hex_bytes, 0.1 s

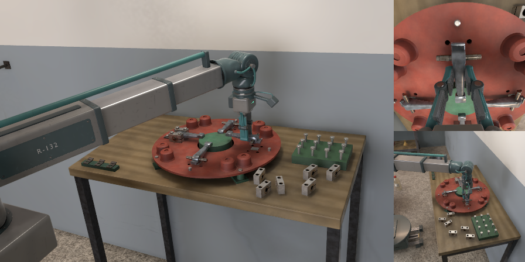R 103 566 1212, 0 100 0, -45 0 -89, 19. Camera 1468, -4 41 91, 100 9 0

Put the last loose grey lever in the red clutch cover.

800800834800800800E71
